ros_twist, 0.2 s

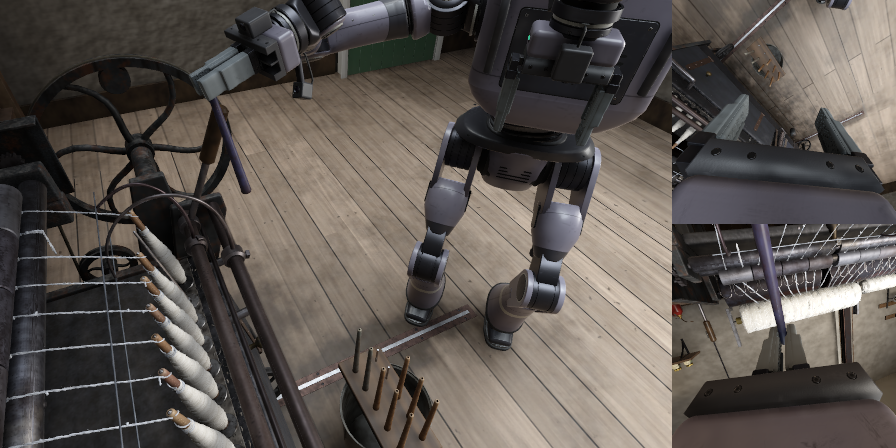R 579 -490 1105, 87 -44 -24, 46 89 2, 11. L 457 -64 1064, 2 0 -100, 0 100 0, 94. Camera 1015 -168 1345, -69 -22 -69, -32 95 2

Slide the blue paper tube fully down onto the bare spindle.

right_twist: {linear: {x: 0.157, y: -0.168, z: 0.019}, angular: {x: 0.03, y: 0.05, z: -0.29}}
right_gripper: {position: 0.008}
left_twist: {linear: {x: -0.055, y: -0.070, z: 0.066}, angular: {x: 0.01, y: -0.13, z: 0.00}}
left_gripper: {position: 0.094}
